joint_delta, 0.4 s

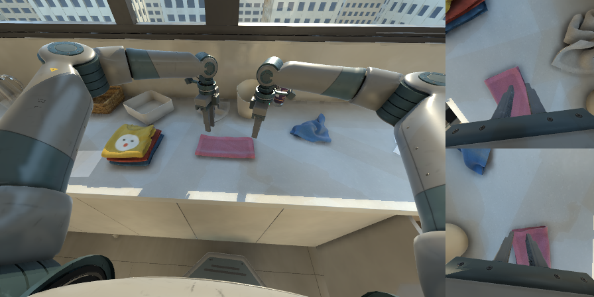R joints 96 25 -94 92 93 -86 -7, 649 -89 84, 4 1 -100, -96 27 -4, 33. L joints 102 24 -106 84 104 -82 -49, 670 122 81, -4 -1 -100, 96 -27 -4, 33. Torso joints 672. Base. Head 6 48. Camera 136 8 526, 67 7 -74, 10 -99 0

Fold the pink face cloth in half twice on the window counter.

R509532498600482506758503 L490443517443523472312503 B500500500
